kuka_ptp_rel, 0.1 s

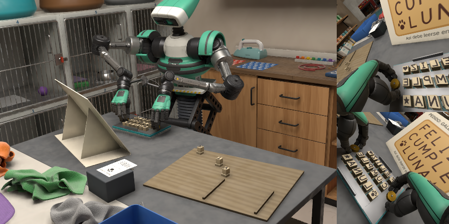R joints 112 30 -115 100 -119 46 -108, 568 -16 42, 1 8 -100, 96 28 4, 27, tips 15 25 124, 23 66 125, 6 68 125, -10 40 66, -21 39 60. L joints 56 39 -47 103 28 -85 61, 594 178 43, 6 -6 -100, -96 -28 -4, 27, tips 15 -25 124, 24 -68 125, 7 -68 125, -10 -40 66, -21 -40 59. Torso joints 224. Base. Camera 2006 1133 667, -80 -51 -32, -52 85 -6

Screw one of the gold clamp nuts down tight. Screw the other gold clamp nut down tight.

R: GRIP(6.5)
R: SET_thumb({thumb_x 0.0, thumb_y -2.7, thumb_z -0.1})
R: SET_index({index_x 0.2, index_y 2.7, index_z 0.4})
R: SET_middle({middle_x 0.0, middle_y 2.9, middle_z -0.3})
L: GRIP(5.8)
L: SET_thumb({thumb_x -0.3, thumb_y 2.2, thumb_z -0.5})
L: SET_index({index_x -0.4, index_y -2.6, index_z -0.3})
L: SET_middle({middle_x 0.0, middle_y -2.4, middle_z -0.4})
